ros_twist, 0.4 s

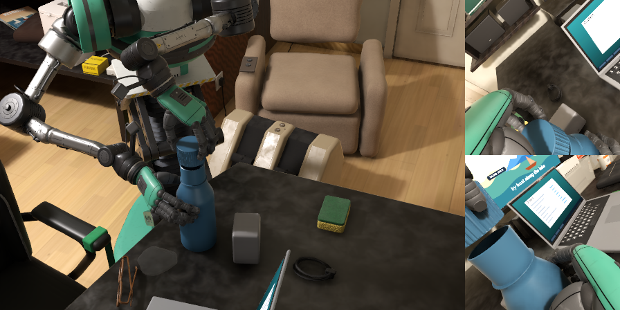R 581 -94 135, 31 88 -35, 94 -33 1, 78, tips 16 3 125, 21 97 126, 4 96 125, -13 94 121, -28 94 107. L 592 -99 276, -1 0 -100, -73 -68 0, 50, tips 16 -15 124, 21 -78 125, 4 -81 125, -13 -76 121, -28 -75 109. Camera 1552 -342 979, -76 27 -59, 36 93 -3

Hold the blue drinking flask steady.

right_twist: {linear: {x: 0.000, y: 0.000, z: 0.000}, angular: {x: 0.00, y: 0.00, z: 0.00}}
right_gripper: {position: 0.063}
right_thumb: {thumb_x: 0.000, thumb_y: 0.001, thumb_z: -0.002}
right_index: {index_x: 0.000, index_y: -0.006, index_z: 0.000}
right_middle: {middle_x: 0.002, middle_y: -0.003, middle_z: 0.000}
right_ring: {ring_x: 0.002, ring_y: -0.004, ring_z: 0.002}
right_little: {little_x: 0.000, little_y: -0.004, little_z: 0.002}
left_twist: {linear: {x: 0.003, y: 0.006, z: -0.016}, angular: {x: -0.12, y: 0.12, z: 0.00}}
left_gripper: {position: 0.035}
left_thumb: {thumb_x: 0.000, thumb_y: 0.000, thumb_z: 0.000}
left_index: {index_x: 0.000, index_y: 0.000, index_z: 0.000}
left_middle: {middle_x: 0.000, middle_y: 0.000, middle_z: 0.000}
left_ring: {ring_x: 0.000, ring_y: 0.000, ring_z: 0.000}
left_little: {little_x: 0.000, little_y: 0.000, little_z: 0.000}
